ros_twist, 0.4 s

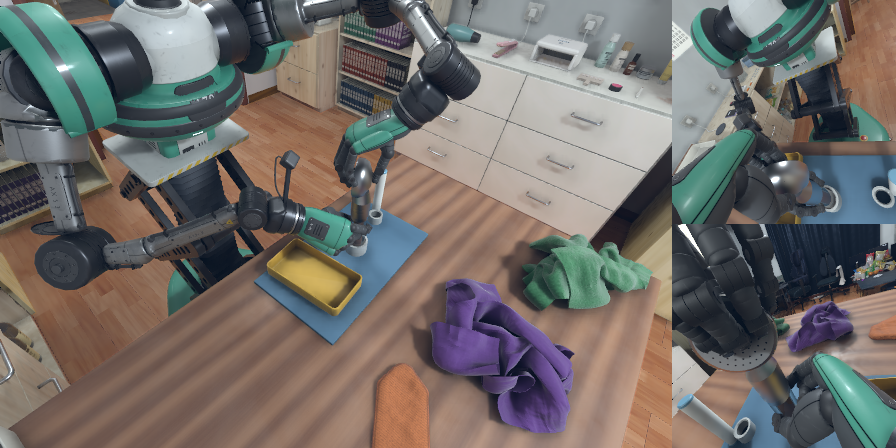R 470 76 87, 4 85 -52, 100 -5 0, 13, tips 12 29 123, 16 68 126, 6 45 63, -10 42 56, -22 41 51. L 467 78 208, 0 1 -100, 84 54 1, 25, tips 9 -25 124, 20 -63 125, 5 -66 125, -12 -69 122, -28 -60 109. Base. Camera 730 -357 579, -42 57 -71, 78 62 4

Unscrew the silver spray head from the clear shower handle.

right_twist: {linear: {x: 0.000, y: 0.000, z: 0.001}, angular: {x: 0.00, y: 0.01, z: -0.55}}
right_gripper: {position: 0.000}
right_thumb: {thumb_x: 0.000, thumb_y: 0.000, thumb_z: 0.000}
right_index: {index_x: 0.001, index_y: -0.004, index_z: -0.002}
right_middle: {middle_x: 0.000, middle_y: 0.000, middle_z: 0.000}
right_ring: {ring_x: 0.000, ring_y: 0.000, ring_z: 0.000}
right_little: {little_x: 0.000, little_y: 0.000, little_z: 0.000}
left_twist: {linear: {x: 0.005, y: -0.007, z: 0.001}, angular: {x: 0.00, y: 0.00, z: 1.98}}
left_gripper: {position: 0.010}
left_thumb: {thumb_x: 0.000, thumb_y: 0.000, thumb_z: 0.000}
left_index: {index_x: 0.000, index_y: 0.000, index_z: 0.000}
left_middle: {middle_x: 0.000, middle_y: 0.000, middle_z: 0.000}
left_ring: {ring_x: -0.001, ring_y: -0.003, ring_z: 0.000}
left_little: {little_x: 0.000, little_y: 0.000, little_z: 0.000}
cmd_vel: {linear: {x: 0.000, y: 0.000}, angular: {z: 0.000}}
